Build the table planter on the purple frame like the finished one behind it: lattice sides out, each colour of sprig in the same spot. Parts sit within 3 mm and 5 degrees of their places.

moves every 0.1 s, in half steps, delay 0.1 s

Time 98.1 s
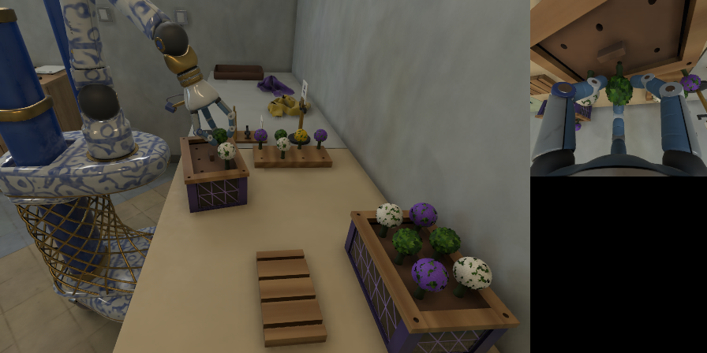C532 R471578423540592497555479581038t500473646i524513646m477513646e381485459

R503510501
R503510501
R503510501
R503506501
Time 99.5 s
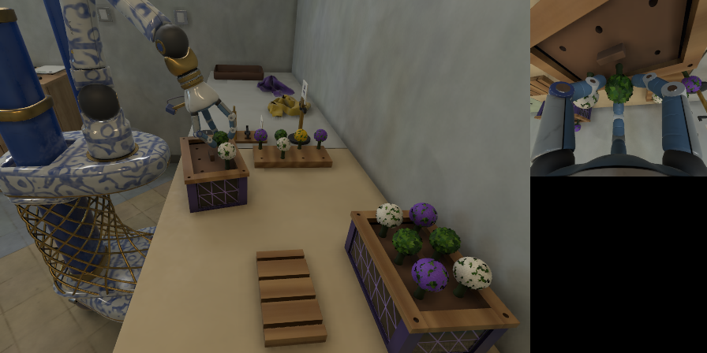C532 R471578423540592497555479581043t500471646i526515646m475514646e381485459

R485434524499490503500t500486500i512507500m488507500
R499432546499478503500
R528466572499464503500m493504500
R553508592500454504500m497502500
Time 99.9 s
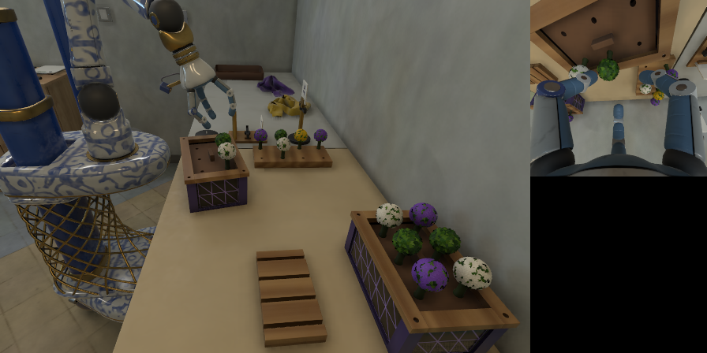C532 R470565433539592502542481589070t500457646i538521646m463521646e376485468

R566530598502450503500
R566536598503450501500
R564540595502452496500
R562546588502458496500e565516427
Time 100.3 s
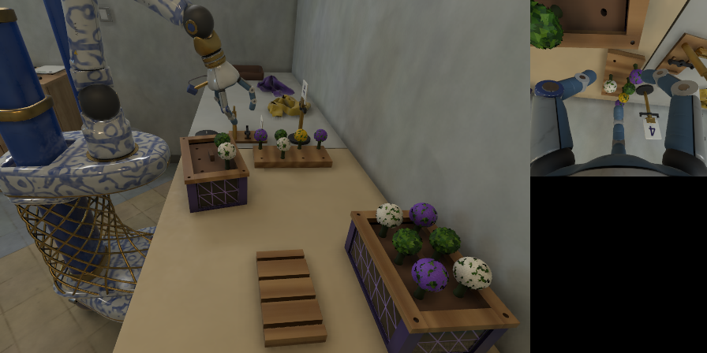C532 R482571452535593514512480597072t500456646i538522646m462522646e383485458

R553556571502468496500t500499501i500500501
R543560551502478496500
R529554534
R516540518501496497500
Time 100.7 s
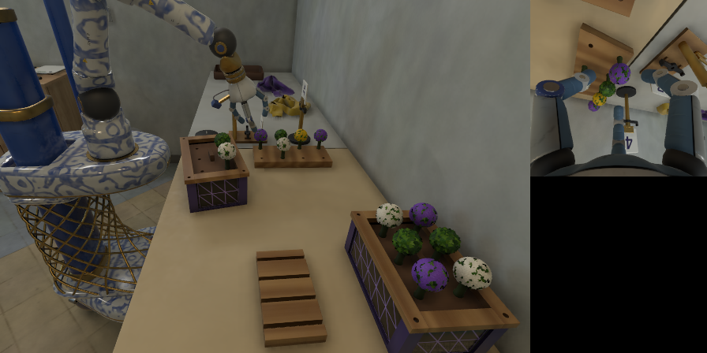C532 R492582466532592523490479597073t500455647i539522647m462522646e398489444

R506522506
R503508501
hold
hold
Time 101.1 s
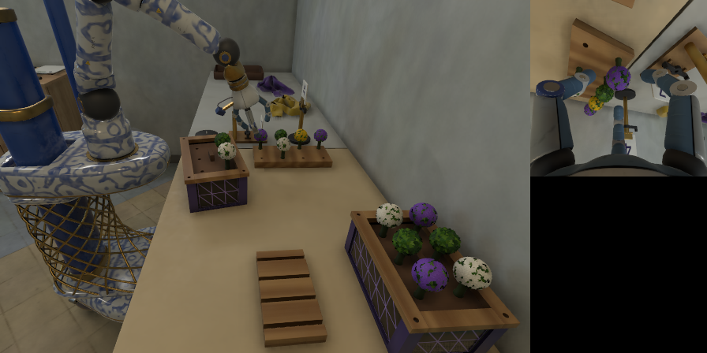C532 R494586467533591523490479597073t500455647i539522647m462522646e402491442

hold
hold
hold
R505514504t500506500i495497500m505497500
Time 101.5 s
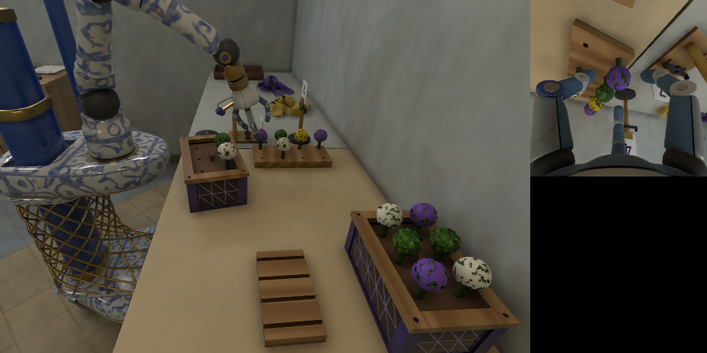C532 R494586467533591523490479597073t500455647i539522647m462522646e402491442

R510528508t500512500i490495500m510494500
R514534510t500513500i489494500m510494500
R511532510t500512500i489494500m510494500
R510526508t500504499i495497499m504498499
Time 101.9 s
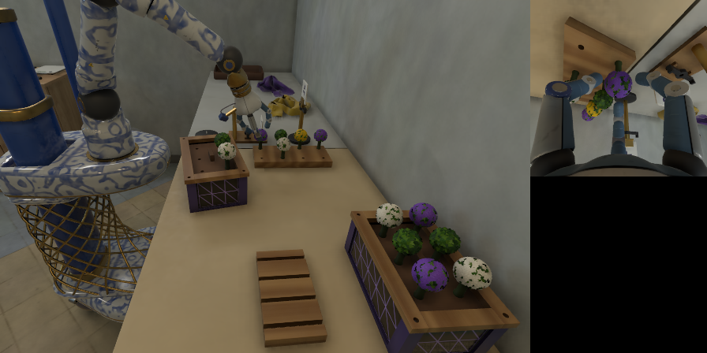C532 R497593469533591523490479597048t500468647i528516647m472516646e408494441

R508518505t500502499m501500500
R504508502t500502500i499499500m501500500
Rt500505499i495497499m505497499
Rt500508498i490494497m510494497
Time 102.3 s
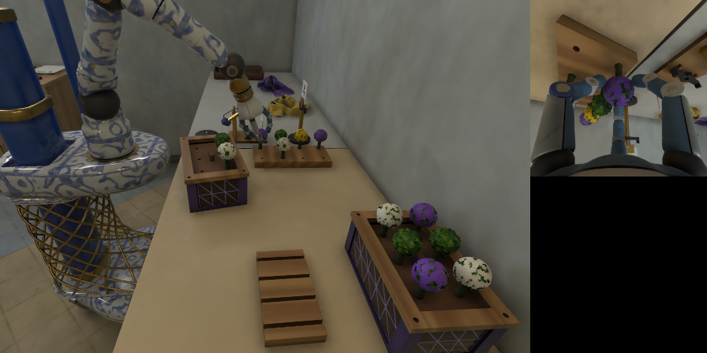C532 R498596470533591523490479597044t500471647i526515646m473516646e410495440

Rt500509497i488493496m512493496
Ri489494496m510494496
R500488500i491495497m509494497
R500470500t500507498m509495497
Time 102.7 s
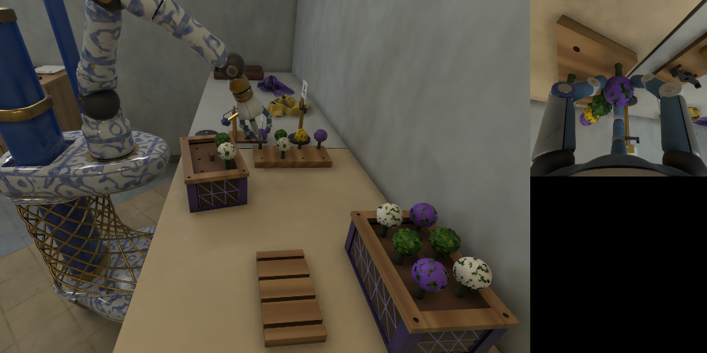C532 R498595470533591523490479597040t500473646i524513646m475515646e409495441

R496444498i492496497m508495497
R493424493500502500500t500506498
R476410478500506500500
R458406461500512500500
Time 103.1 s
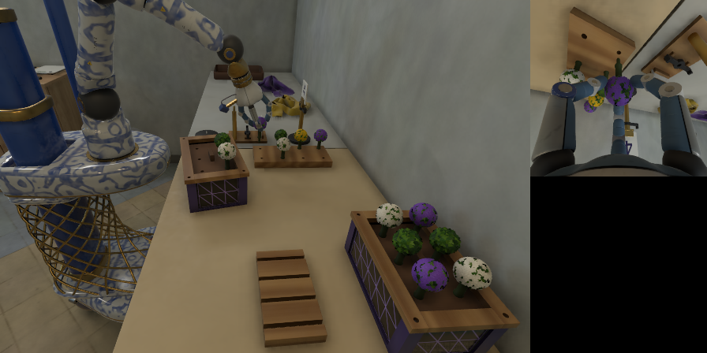C532 R496582468534591523491479597039t500473646i524513646m475515646e404492443

R436424439501516502500
R422448424501520502500i493497497
R415466417501524502500
R413476418500524500500
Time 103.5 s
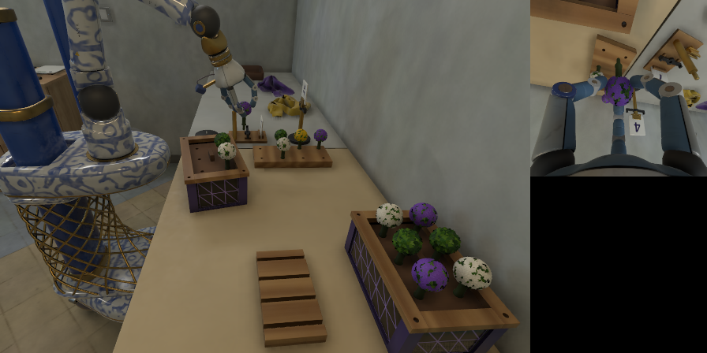C532 R482568455536591518504479598039t500473646i523513646m475515646e386485455

R420494425500520500500
R433514436499518503500
R459528460499512503500
R484532482
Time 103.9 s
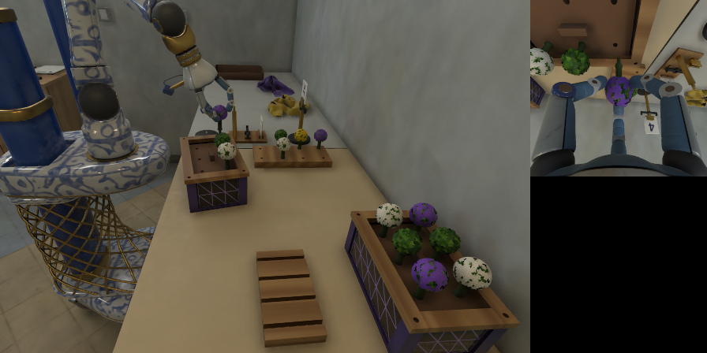C532 R467568440539591513518479596039t500473646i523513646m475514646e376485470

R496524493
hold
hold
hold
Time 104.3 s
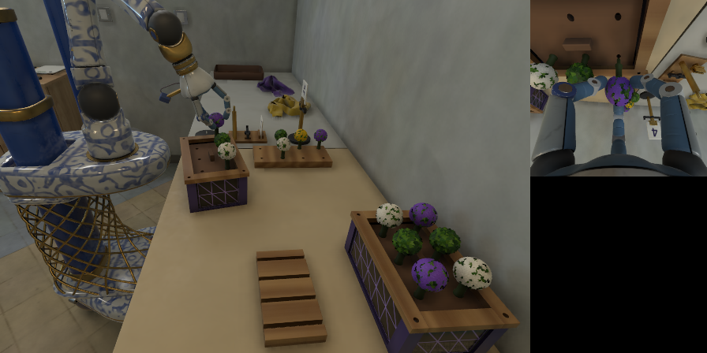C532 R466572439538591512519479596039t500473646i523513645m475514646e376485469

R500500500
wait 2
R500502500
R500506500i493498498
R502510499
R502512499
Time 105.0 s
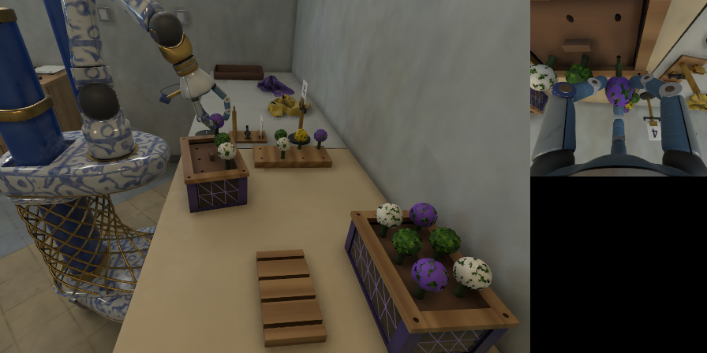C532 R466573439538592512519479596038t500474646i523513646m475514646e376485469

R503512501
R504510502
R506508501
R508508502
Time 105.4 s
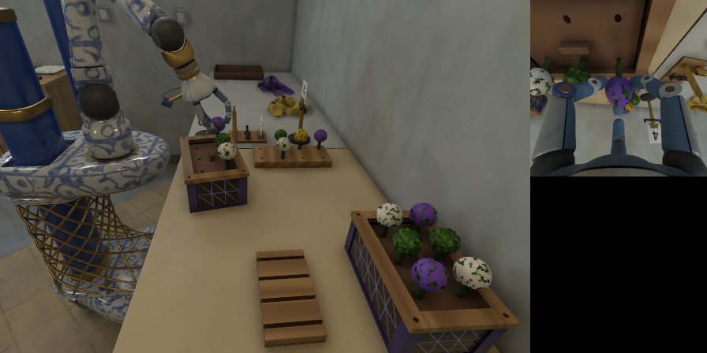C532 R467575439538592512519479596038t500474646i523514646m475514646e377485467

R506508501
R500508500
R498508501
R500510500
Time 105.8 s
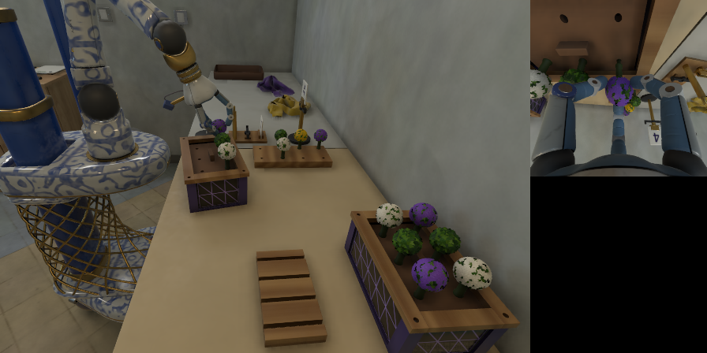C532 R467577439538592512519479596038t500474646i523514646m475514646e378485465

R500512500
R500512500
R501510502
R500508500
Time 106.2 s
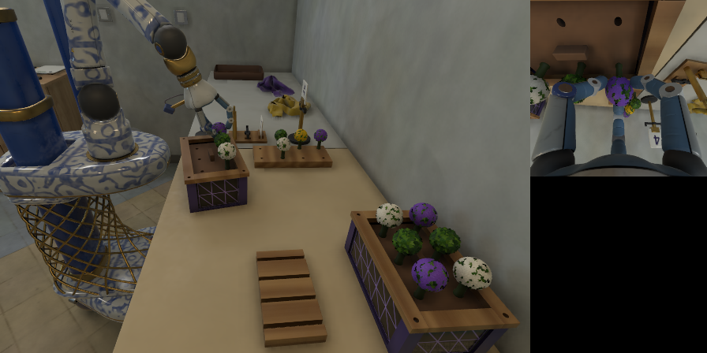C532 R467580439538592512519479596038t500474646i523514646m475514646e379484464

hold
Ri494496499m508497498
hold
Rt500504499i495496498
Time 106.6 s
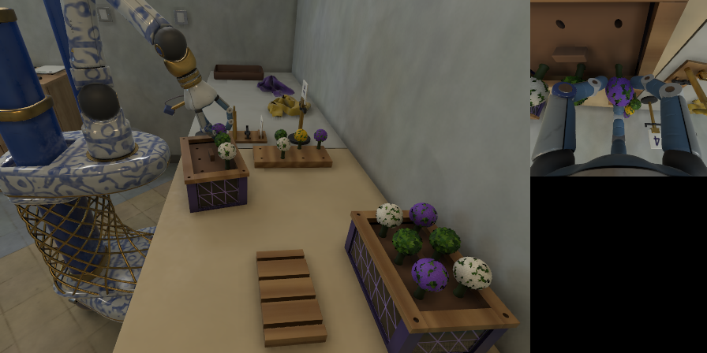C532 R467580439538592512519479596038t500474646i523514646m476515646e379484464

Rt500502500i497498499m503498499
R500500500t500499500i500500499m499500500
Rt500499500i501501500
Rt500498500i501501500m498501500
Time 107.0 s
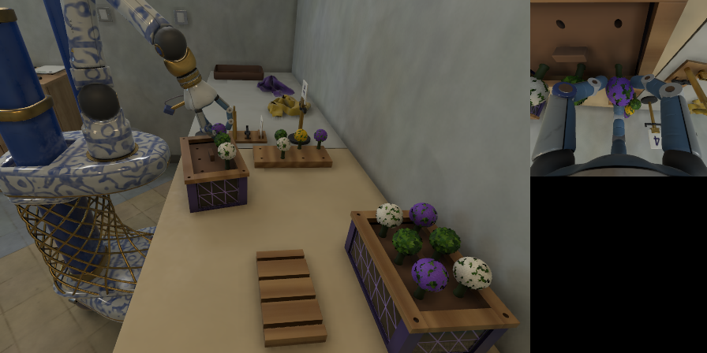C532 R467580439538592512519479596040t500473646i524515646m475515646e379484464

R499496498t500498500i502501500m498501500
R496488498t500496500i503502500m497502500
R489474498t500490500i508504500m492504500
R482458495t500485500i512506500m488507500
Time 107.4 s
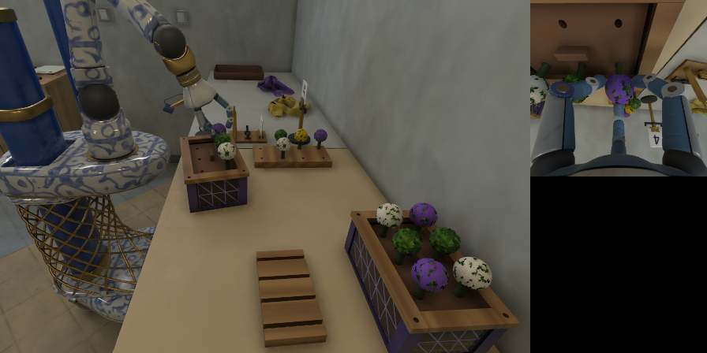C532 R467578439538592512519479596046t500470646i526516646m472516646e378485465

R490438499i511505500m491505500e484502541
R509422506e490504533
R542440520e508500495
R582478535
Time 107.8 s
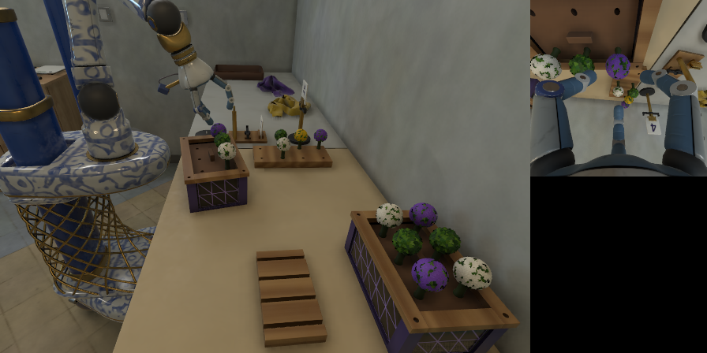C532 R467565440538592512519480596071t500456646i537522646m462522646e375485472

R608508545500498500500i501501501
R614518547
R615518549501498497500
R615518549
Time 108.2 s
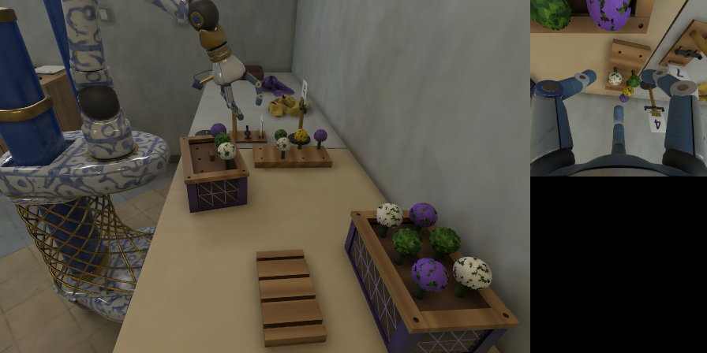C532 R492566450537592512518480596072t500456646i539523647m462522646e390487449

R615520549501498497500
R616522551501496497500
R616522551
R614522550
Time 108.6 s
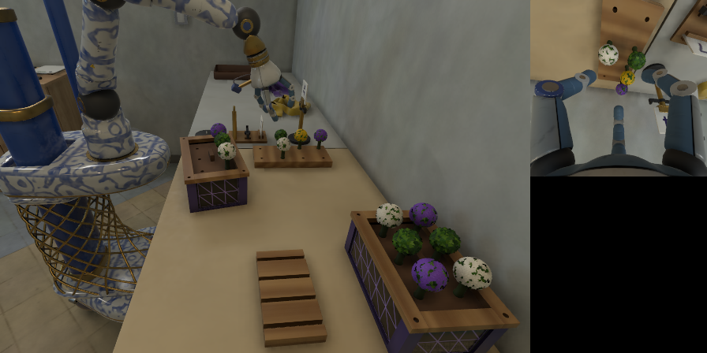C532 R513569459537592514516479597072t500456646i539523647m462522646e408494440

R610526548501498497500
R606530546
R593542540
R573556531
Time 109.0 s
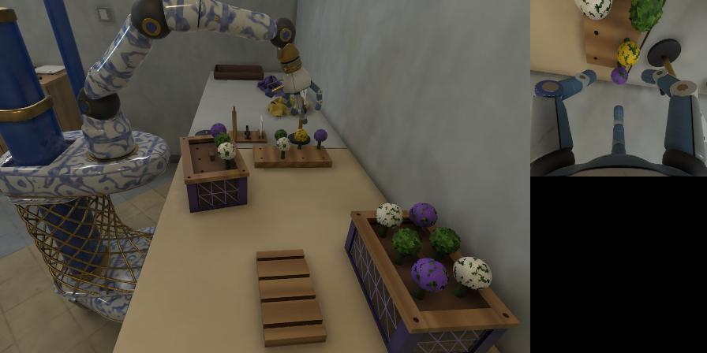C532 R538576469537592515515479596072t500456646i539523647m462522646e436513444

R549556521
R529546512
R513528506
R506512501
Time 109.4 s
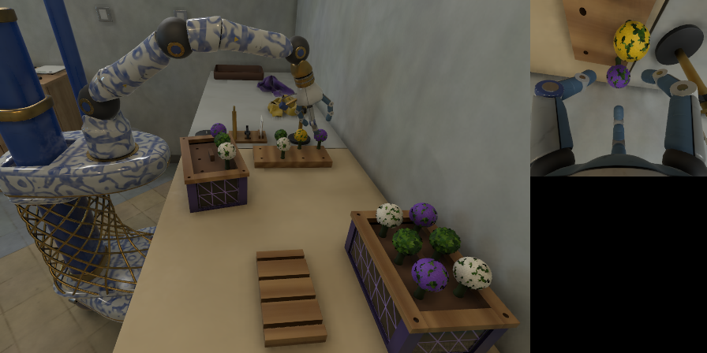C532 R545586472537592515515478596072t500456646i539523647m462522646e443521447

hold
R500502500
hold
hold
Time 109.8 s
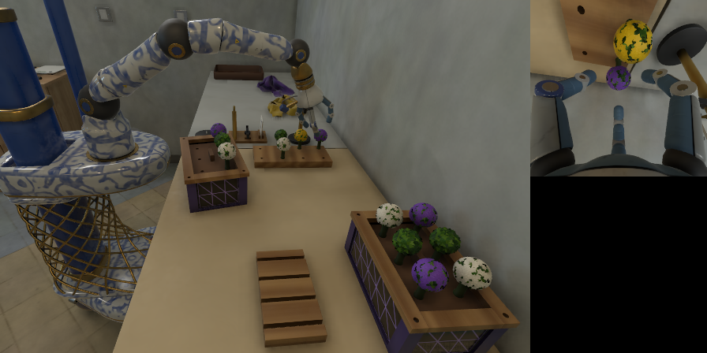C532 R546587472538591515515478596072t500456646i539523647m462522646e443522447

hold
R507512503t500503501i497498500m503498501
R513528506498498501500t500508501i492495500m507496501
R516536506t500512500i489494499m510494500
R513534506t500512500i489493500m511494500
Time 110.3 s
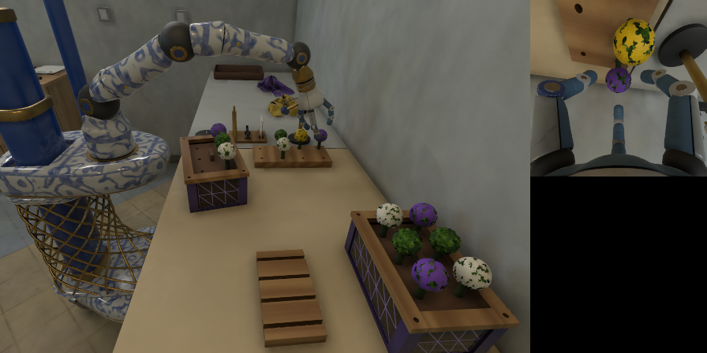C532 R548591473537592514514479597063t500461647i534520647m466520647e446525449

R511526502t500503499i497498499m503498499
R508518502t500506499i493496498m507496498
R504508502t500503500i497498500m503498500
R501502502t500503500i496498500m504498500
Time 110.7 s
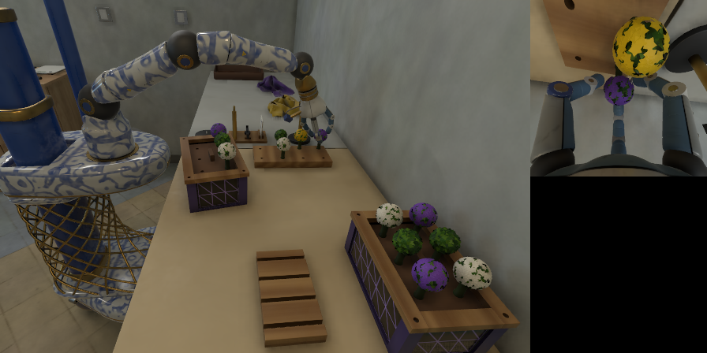C532 R550596474537592514514479597044t500470646i526515646m474515646e448528449

Rt500504498i494496498m506496498
Rt500507497i490494496m510494496
R500498500i491495496
R500486500t500506498i493496497m508496497
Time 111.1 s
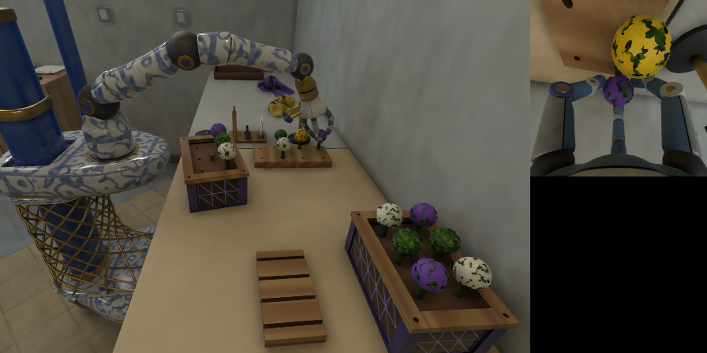C532 R550596474537592514514479597040t500472645i524514646m476514646e448528449

R498470501t500505499m507496498
R496446498i494497498m506497498
R489424490500502500500
R465418472500504500500
